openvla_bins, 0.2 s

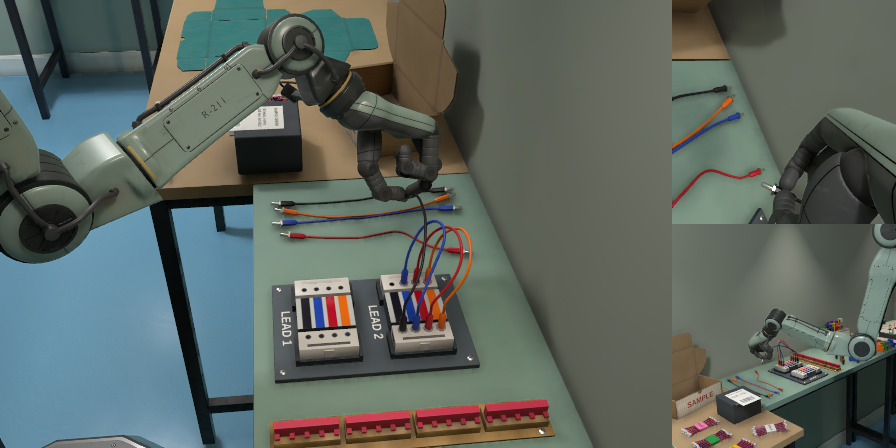R 100 -32 885, 20 95 25, 93 -26 24, 0, tips 23 46 129, 25 66 131, 8 54 76, -13 51 68. Base. Camera 633, 1 -77 -64

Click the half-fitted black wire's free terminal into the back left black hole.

127 125 123 122 111 108 0 128 129 128 128 128 128 128 128 128 128 128 128 128 128 128
